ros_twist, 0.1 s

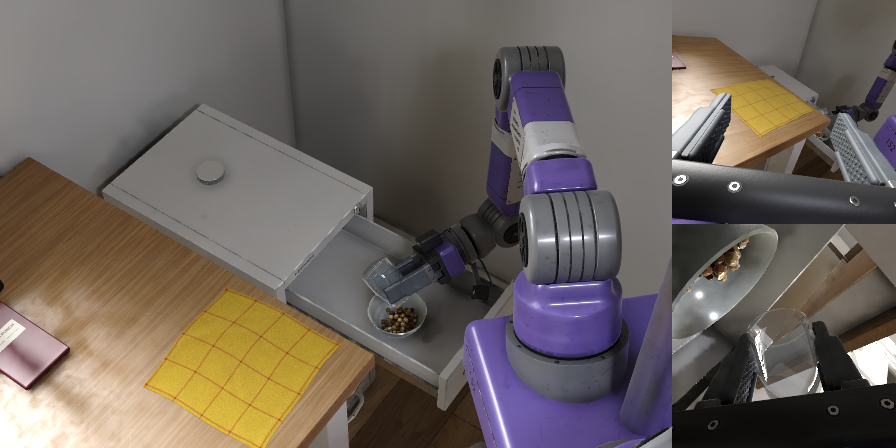R 207 -422 96, 93 29 -23, -11 82 57, 53. L 421 56 387, 3 -100 -9, -100 -3 5, 94. Camera 409 611 1452, -8 -66 -75, -99 16 -4

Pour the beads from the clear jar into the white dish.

right_twist: {linear: {x: 0.030, y: -0.048, z: 0.063}, angular: {x: 0.90, y: 0.37, z: -0.36}}
right_gripper: {position: 0.047}
left_twist: {linear: {x: 0.000, y: 0.000, z: 0.000}, angular: {x: 0.00, y: 0.00, z: 0.00}}
left_gripper: {position: 0.094}
